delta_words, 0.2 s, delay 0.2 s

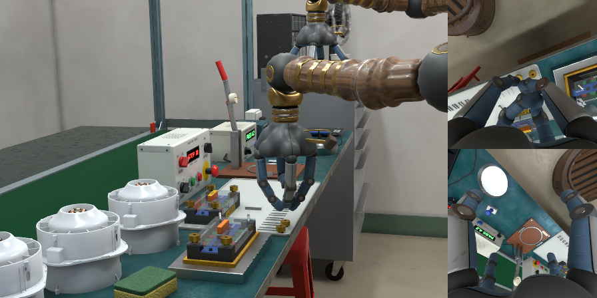R 295 151 1984, 0 100 0, -32 0 -95, 195, tips 0 -110 179, 109 0 179, 0 109 179, -109 0 179. L 126 365 1282, 0 100 0, 10 0 -100, 0, tips 0 0 173, 13 -6 180, 0 25 113, -12 -7 180. Base. Camera 426, -1 18 98, 100 3 0

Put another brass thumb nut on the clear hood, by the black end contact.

R right 0t500500500m500500500r500500500 L down 4 near 1t500488490i497507499m500501501r502507499 B500500500
